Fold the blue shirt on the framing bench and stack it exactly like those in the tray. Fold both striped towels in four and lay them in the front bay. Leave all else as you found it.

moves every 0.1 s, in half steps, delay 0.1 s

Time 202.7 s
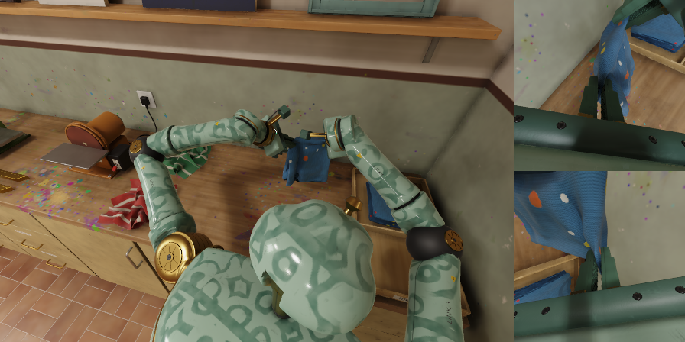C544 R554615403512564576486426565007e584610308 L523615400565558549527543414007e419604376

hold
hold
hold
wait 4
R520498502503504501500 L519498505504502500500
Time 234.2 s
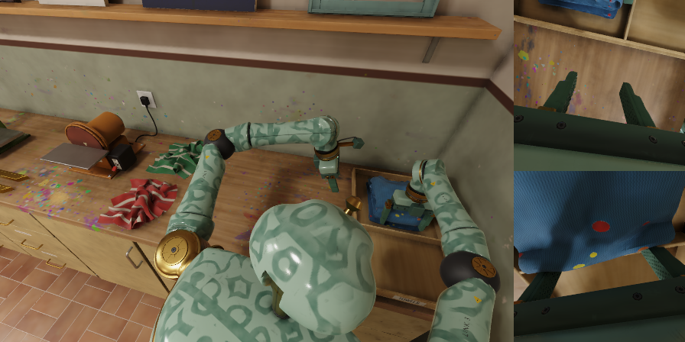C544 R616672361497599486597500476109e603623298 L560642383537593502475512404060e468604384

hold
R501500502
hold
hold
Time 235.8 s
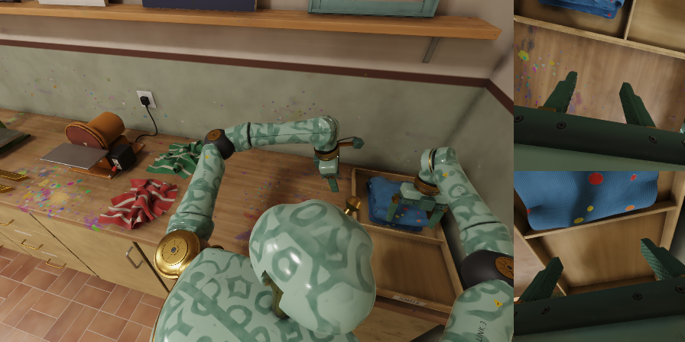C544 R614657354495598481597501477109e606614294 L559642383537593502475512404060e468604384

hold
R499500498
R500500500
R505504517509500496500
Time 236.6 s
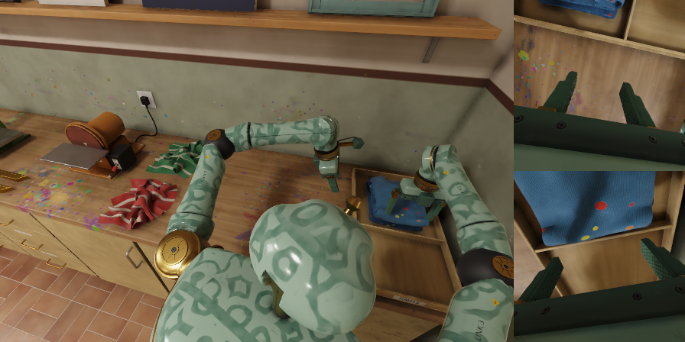C544 R616658362498600493597500477109e605614295 L560642383537593502475512404060e468604384

R515508548526500494500
R510518535517500495500
R507526521
R502532514
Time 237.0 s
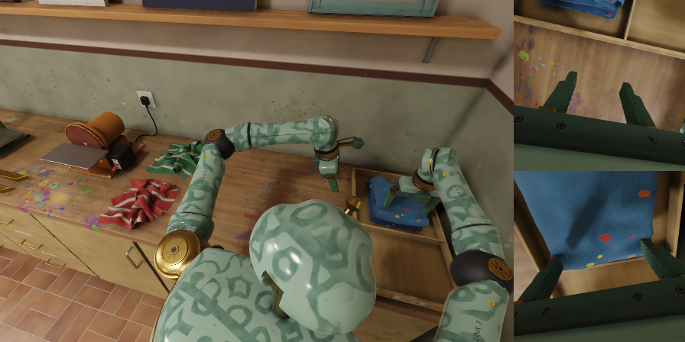C544 R619660370502600506597500477109e605618296 L560642383537593502475512404060e468604384

R503530512
R500522500496500502500
R497510486493500503500
R495504478492500501500
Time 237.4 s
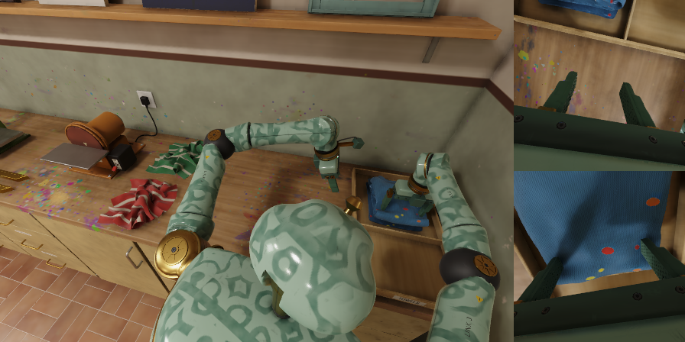C544 R619667371501600505597500477109e602621299 L560642383537593502475512404060e468604384

R495502476492500501500e510508494
R495504476490500502500e507508495
R493504477490500502500
R493502479490500502500
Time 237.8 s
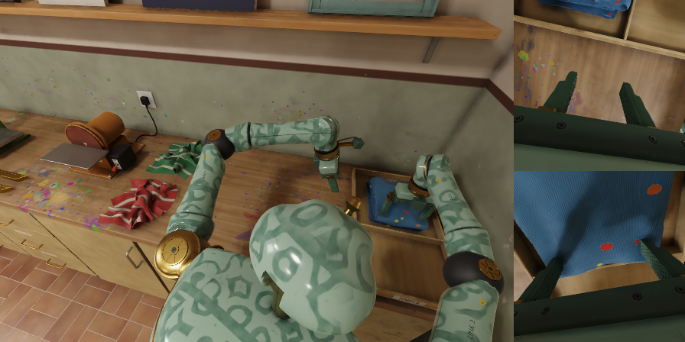C544 R618668367500600498597500477109e603622298 L560642383537593502475512404060e468604384

R493500479490500502500
R496502480490500502500
R496502480491500504500
R496502480491500504500
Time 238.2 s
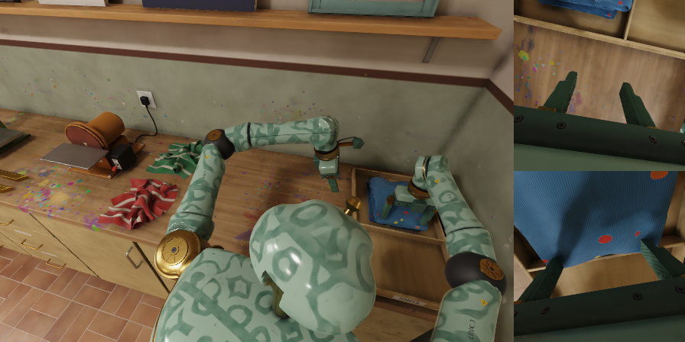C544 R617668363498600492597500477109e604622297 L559642383537593502475512404060e468604384

R494498481490500502500
R495484487
R498466494
R499456498
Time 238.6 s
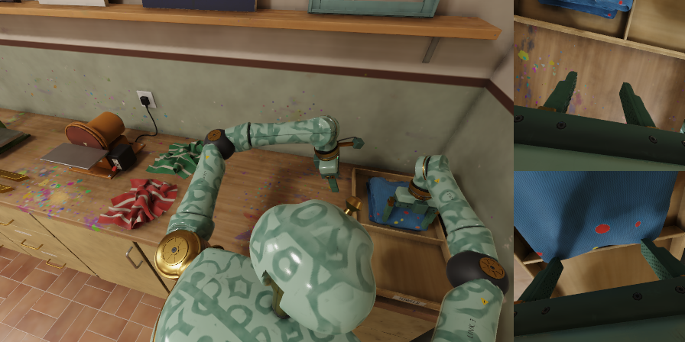C544 R616667360497599487597500477109e604621297 L560642383537593502475512404060e468604384

R499458498
R499472498
hold
hold
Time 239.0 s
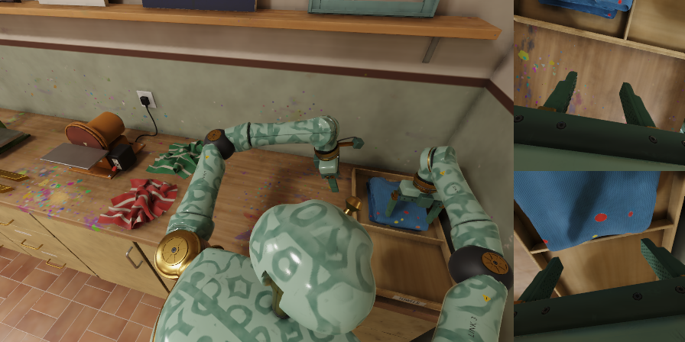C544 R616660360497599487597500477109e603616297 L559642383537593502475512404060e468604384

hold
R503490518512500497500
R507482538524500495500
R508478546529500492500
R508480546529500492500
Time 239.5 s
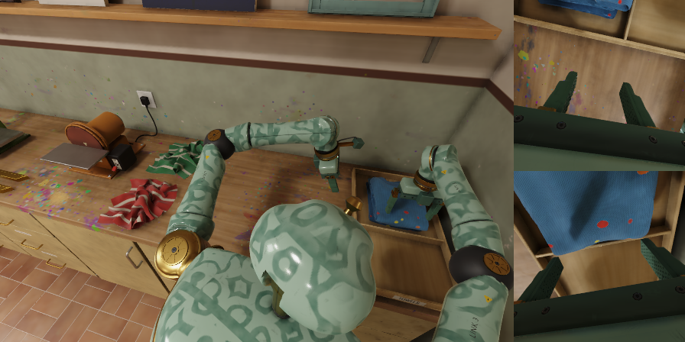C544 R617658364498600494597500477109e603616297 L560642383537593502475512404060e468604384

R508480546529500492500
R508480546527500493500
R509488548527502493500
R509498548527502493500
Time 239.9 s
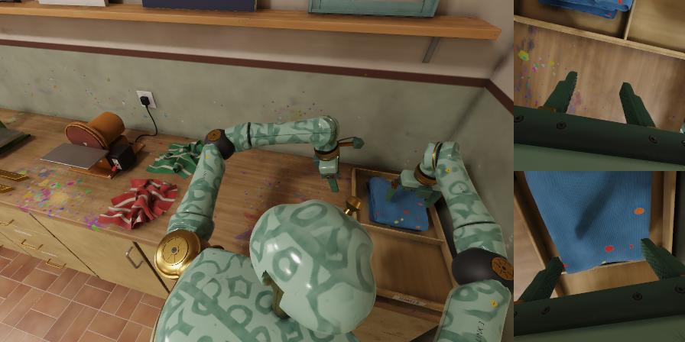C544 R619654373504599514597499477109e604616296 L560642383537593502475512404060e468604384

R510504550529502492500
R512506549530502494500
R512504549528502495500
R509504548527502493500
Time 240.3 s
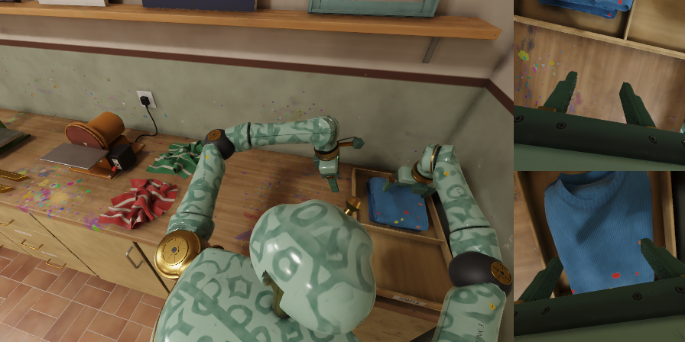C544 R621655384509594533597499475109e605621296 L560642383537593502475512404060e468604384

R507504549527502493500
R508504546527502493500
R508502529518502497500
hold
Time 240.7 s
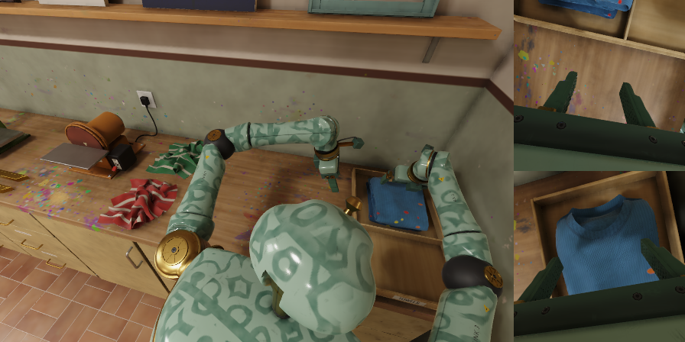C544 R623656394514586550596500473109e604626297 L559642383537593502475512404060e468604384

R500498500502500499500
hold
R500504500
R511528515504500498500
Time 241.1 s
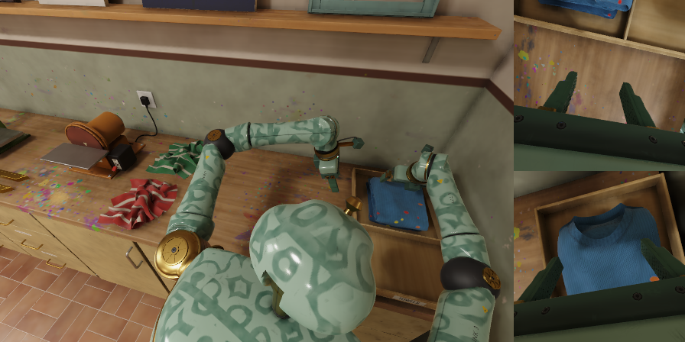C544 R624656395514584553596500473109e604627297 L560642383537593502475512404060e468604384

R520550528507500497500
R516548524
R506528508
R500514500
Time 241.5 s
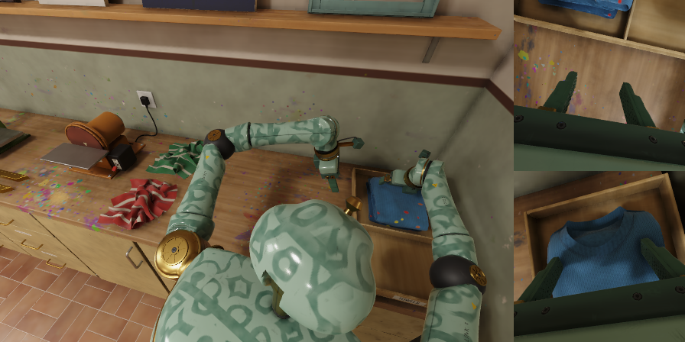C544 R627663399515582555596500473109e601630300 L560642383537593502475512404060e468604384

R499514498
R500516500
R501514502
R502508504
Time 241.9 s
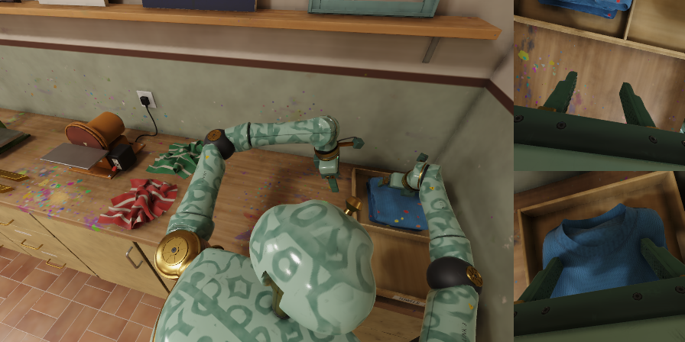C544 R627667400515582555596500473109e601632300 L560642383537593502475512404060e468604384

R500504504
R500502506502500499500
R501502508
R501502508502500499500
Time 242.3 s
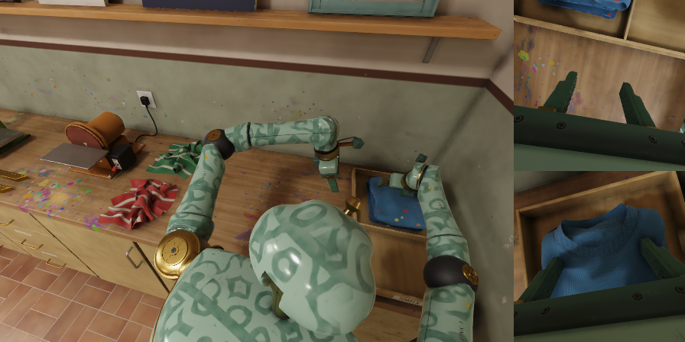C544 R627668401516582556596500473109e599632301 L559642383537593502475512404060e468604384

R501500508
R504502509502500499500
R502502510
R501502508502500499500
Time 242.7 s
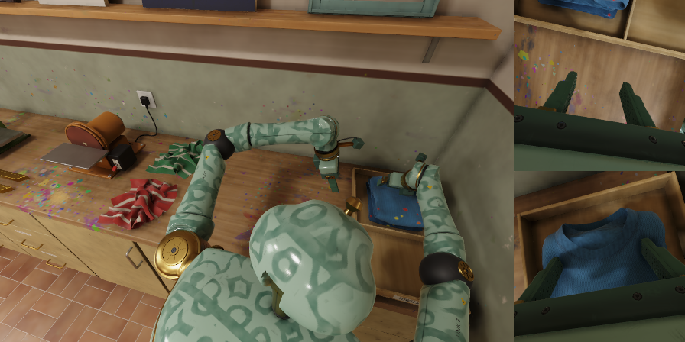C544 R627668402516581557596500473109e597631302 L559642383537593502475512404060e468604384

R501500508
R501500508502500499500
R501500508
hold
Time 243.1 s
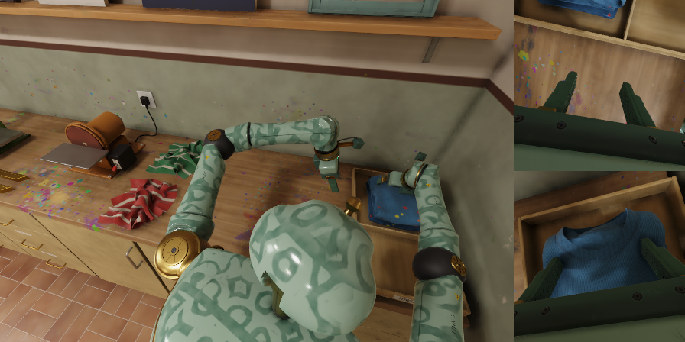C544 R628668404516580558596500473109e594629305 L559642383537593502475512404060e468604384

hold
R500502500
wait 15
R500498500
R500484500
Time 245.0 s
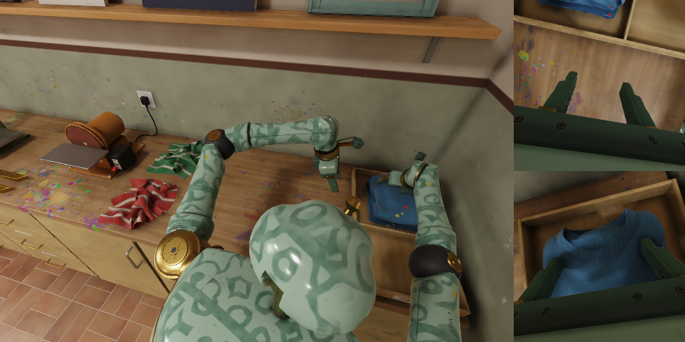C544 R628668405516580558596500473109e592629306 L559642383537593502475512404060e468604384

R500468500
R498458501
R497456497500498500496
R492462490493492494497
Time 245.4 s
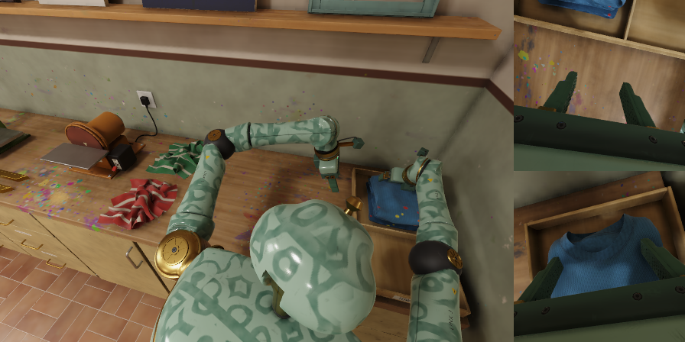C544 R628663405516580558596500473109e591625307 L560642383537593502475512404060e468604384

R488468486488484487496
R481470486485478485500
R481470484483476485496
R478470483483478485500
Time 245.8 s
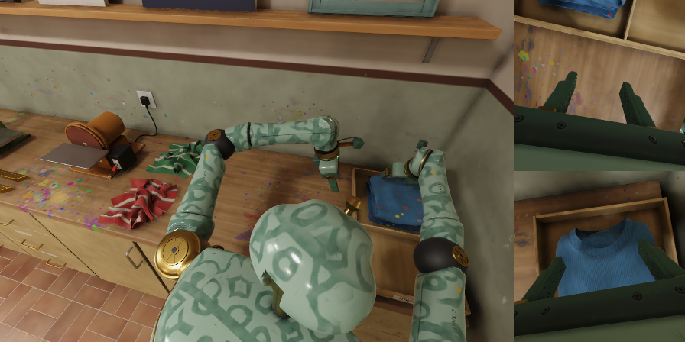C544 R626656403516583554598492483102e592621306 L560642383537593502475512404060e468604384

R480470482482478483496
R482470483482478483500
R481468484483478485496
R478470483483478485500
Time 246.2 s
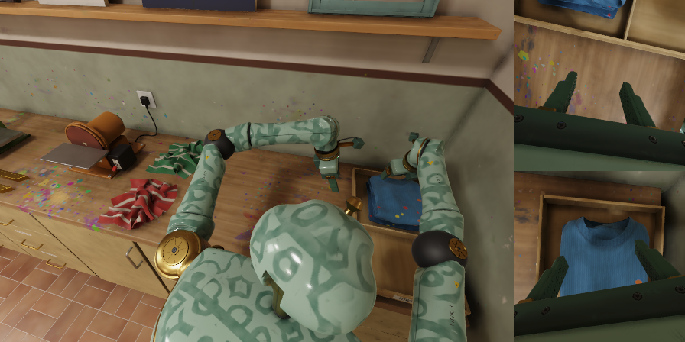C544 R622650400518587546598480501094e588616307 L560642383537593502475512404060e468604384

R482472482483476485496
R482476483486474486500
R481484484489472489497
R482488483490470491500
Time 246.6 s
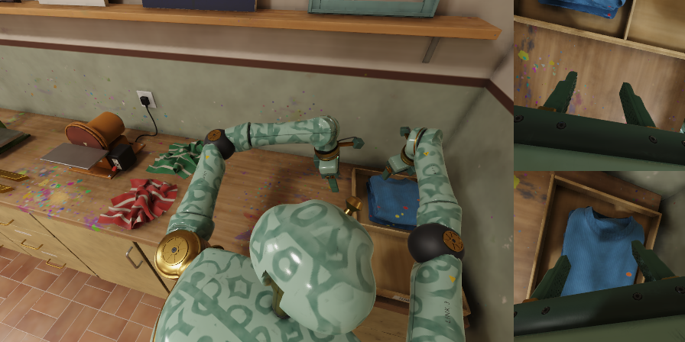C544 R618644397519590540593471521086e586612308 L559642383537593502475512404060e468604384

R485488485490470491496
R483486485492470490500e518502492
R481486484492470490496
R482488483492470490500
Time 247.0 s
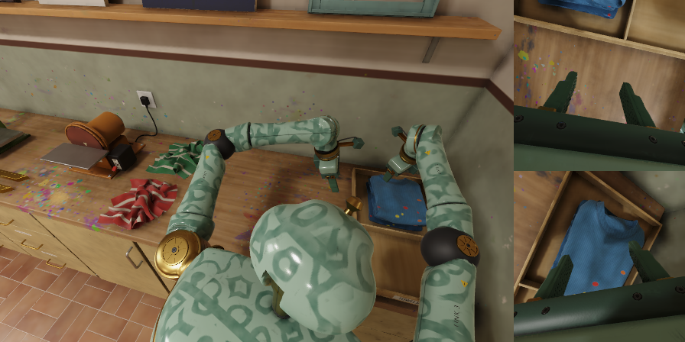C544 R615642394518591537586467540079e591611305 L560642383537593502475512404060e468604384

R483486485491470489497
R481486486492470490500
R481486486492470490496
R482488483490470491500
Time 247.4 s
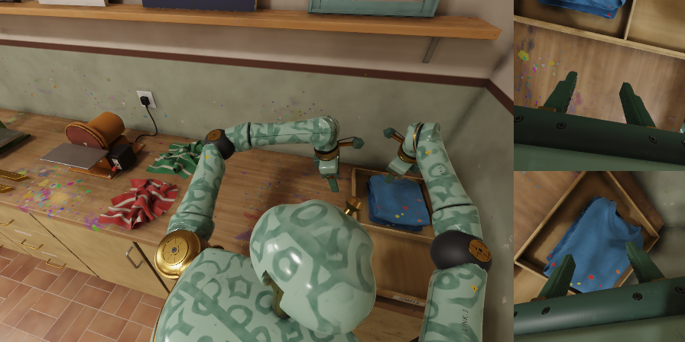C544 R611639391516592536570464561072e595611303 L559642383537593502475512404060e468604384

R483488485489470489496
R483486485492470490500
R483486485492470490496
R484486483492470490500
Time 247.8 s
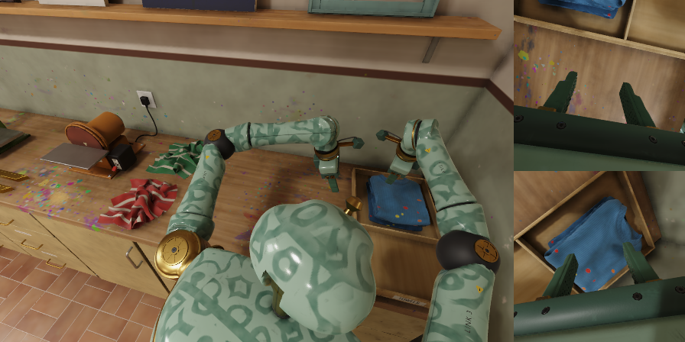C544 R608637388516593533555464576064e596608301 L560642383537593502475512404060e468604384

R483488485492470490500
R489492489493482494500
R496496495
R499498498500500500500
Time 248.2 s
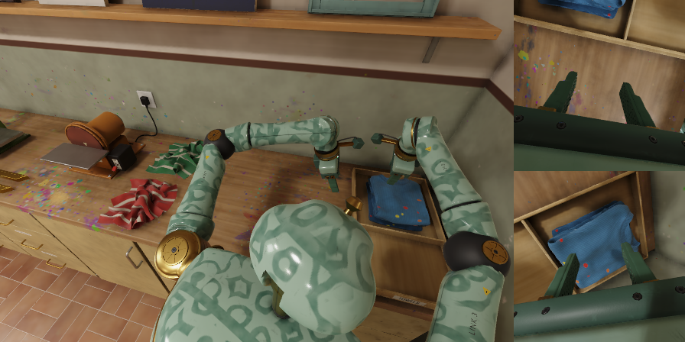C544 R605635385515594531535465587060e597606300 L560642383537593502475512404060e468604384

hold
hold
hold
B499504502
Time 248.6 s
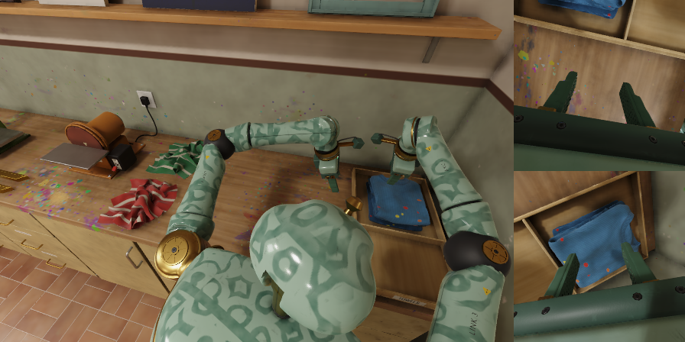C544 R605635385515594531534466587060e597606300 L560642383537593502475512404060e468604384

B498510505
B496518509
B494525513
B492532517
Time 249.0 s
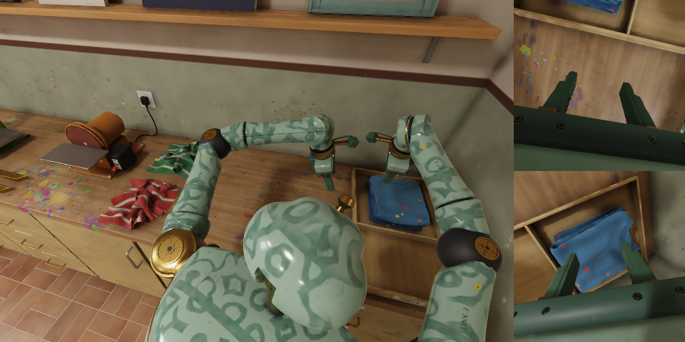C544 R600635388515594531533466588060e593606303 L555642385537593503477512404060e463604385

B491538520
B490544522
B489548525
B487553528
